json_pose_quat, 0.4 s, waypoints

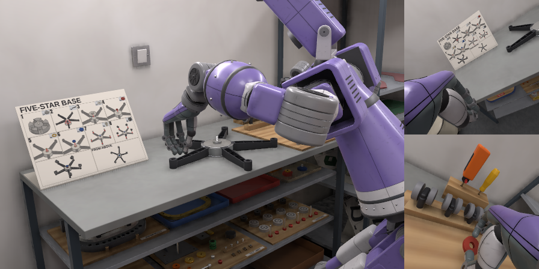R 418 -631 94, 0 -1 -100, 71 -70 1, 17, tips 18 24 107, 18 67 108, 6 46 63, -11 43 56. L 380 338 222, 0 0 -100, -97 24 0, 0, tips 14 -41 123, 22 -50 125, 4 -50 125, -13 -51 122. Base. Camera -179 1252 582, 46 -84 -29, -88 -47 -4
{"right": {"position": [0.418, -0.631, 0.094], "rotation": [0.004, 0.923, 0.385, -0.001], "gripper": 0.017, "thumb": [0.018, 0.024, 0.107], "index": [0.018, 0.067, 0.108], "middle": [0.006, 0.046, 0.063], "ring": [-0.011, 0.043, 0.056]}, "left": {"position": [0.380, 0.338, 0.222], "rotation": [0.000, -0.617, 0.787, 0.001], "gripper": 0.000, "thumb": [0.014, -0.041, 0.123], "index": [0.022, -0.050, 0.125], "middle": [0.004, -0.050, 0.125], "ring": [-0.013, -0.051, 0.122]}, "base": [0.000, 0.000, 0.000]}

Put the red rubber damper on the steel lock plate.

{"right": {"position": [0.481, -0.475, 0.092], "rotation": [0.002, 0.836, 0.549, 0.003], "gripper": 0.002, "thumb": [0.017, 0.027, 0.105], "index": [0.019, 0.061, 0.106], "middle": [0.006, 0.045, 0.063]}, "left": {"thumb": [0.015, -0.044, 0.123], "index": [0.021, -0.048, 0.125], "middle": [0.004, -0.049, 0.124]}}
